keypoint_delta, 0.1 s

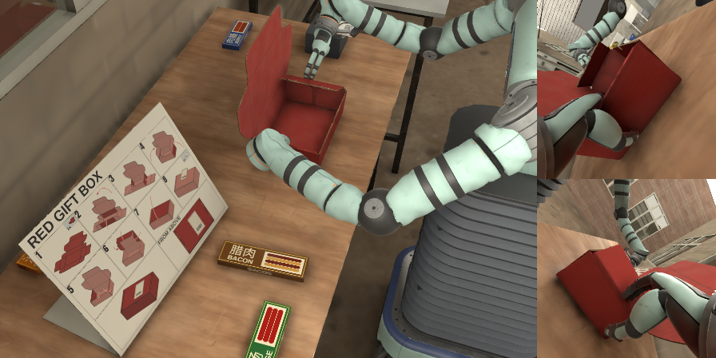R 120 936 1307, -31 91 -28, -24 -36 -90, 50, tips 13 6 104, 18 65 105, 3 72 105. L 23 1013 1045, -12 96 24, -36 18 -92, 7, tips 13 -29 103, 17 -49 103, 3 -49 104. Base. Camera 1033, 0 72 70, 100 0 0

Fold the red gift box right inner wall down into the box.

R489510479500501495499492487t500500500i500510501m500501500 L501518501500499505495502493t501496499i500501501m500501500 B500500500
